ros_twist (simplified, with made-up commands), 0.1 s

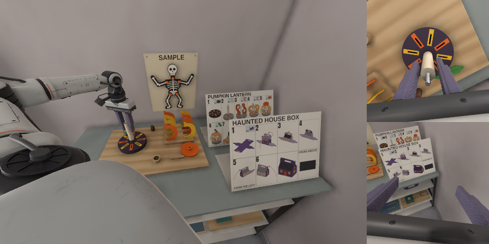R 311 -353 512, 69 46 -57, 48 -87 -12, 128. L 258 638 125, 0 0 -100, -53 85 0, 38. Base. Head 47 36. Camera 129 64 535, 55 60 -58, 74 -68 0

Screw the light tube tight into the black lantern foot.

right_twist: {linear: {x: 0.000, y: 0.000, z: 0.000}, angular: {x: 0.00, y: 0.00, z: 0.00}}
right_gripper: {position: 0.128}
left_twist: {linear: {x: 0.002, y: -0.001, z: 0.006}, angular: {x: 0.00, y: 0.00, z: 1.94}}
left_gripper: {position: 0.038}
cmd_vel: {linear: {x: 0.000, y: 0.000}, angular: {z: 0.00}}
head: {pan: 0.00, tilt: 0.00}
